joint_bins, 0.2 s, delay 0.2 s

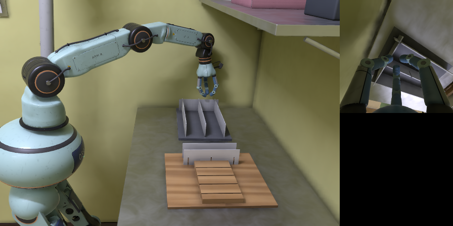R joints -32 63 35 -9 71 124, 621 364 108, 14 -2 -99, -1 -100 2, 19, tips 0 -18 147, 15 9 146, -15 9 147. Torso joints 303. Base. Camera 369 -1043 596, 5 92 -39, 100 -4 2

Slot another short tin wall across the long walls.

142 108 165 132 112 114 34 128 128 128 128 128 128 128 128 128 128 128 128 128
